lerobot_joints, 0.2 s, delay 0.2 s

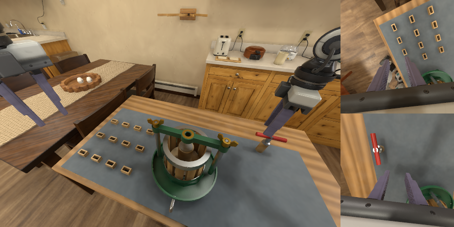R joints 117 62 -106 102 -76 95 -19, 441 -335 216, -1 0 -100, -84 54 1, 42. L joints 121 65 -89 107 112 -113 -77, 380 330 313, 0 0 -100, 84 -55 0, 42. Torso joints 369. Base. Head 2 41. Camera 154 2 526, 75 2 -66, 3 -100 0
{"right_j1.pos": 117.0, "right_j2.pos": 62.2, "right_j3.pos": -106.1, "right_j4.pos": 101.7, "right_j5.pos": -75.9, "right_j6.pos": 95.5, "right_j7.pos": -18.6, "right_grip.pos": 33, "left_j1.pos": 120.5, "left_j2.pos": 65.5, "left_j3.pos": -89.4, "left_j4.pos": 107.1, "left_j5.pos": 111.6, "left_j6.pos": -112.7, "left_j7.pos": -77.1, "left_grip.pos": 33, "t1.pos": 369.1, "forward.pos": 0.0, "left.pos": 0.0, "turn_left.pos": 0.0, "pan.pos": 1.7, "tilt.pos": 41.3}

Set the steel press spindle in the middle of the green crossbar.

{"right_j1.pos": 110.6, "right_j2.pos": 64.5, "right_j3.pos": -107.1, "right_j4.pos": 91.4, "right_j5.pos": -81.4, "right_j6.pos": 91.2, "right_j7.pos": -43.0, "right_grip.pos": 33, "left_j1.pos": 120.5, "left_j2.pos": 65.5, "left_j3.pos": -89.5, "left_j4.pos": 107.1, "left_j5.pos": 111.6, "left_j6.pos": -112.8, "left_j7.pos": -77.2, "left_grip.pos": 33, "t1.pos": 369.1, "forward.pos": 0.0, "left.pos": 0.0, "turn_left.pos": 0.0, "pan.pos": 1.7, "tilt.pos": 41.3}
